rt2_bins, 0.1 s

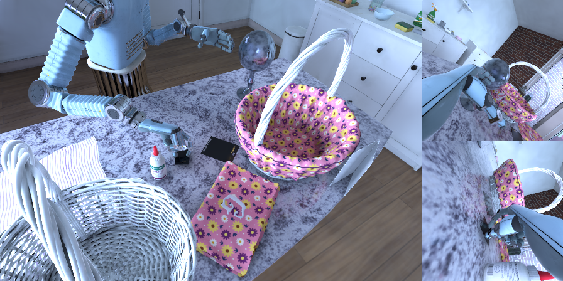R 450 -419 25, 29 -50 -82, 91 40 8, 0, tips 24 84 125, 26 129 130, 7 69 81, -10 64 71, -21 60 63. L 454 67 205, 26 -96 -14, -97 -25 -8, 108, tips 16 -23 126, 25 -155 127, 7 -155 127, -11 -156 122, -28 -156 103. Camera 677 -944 702, -14 67 -73, 96 26 6

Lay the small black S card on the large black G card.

0 128 128 138 128 128 128 255 128 128 128 128 128 128 128 128 128 128 128 128 128 128 128 128 128 128 128 128 128 0 128 128 128 128 128 128 128 128 128 128 128 128 128 128 128
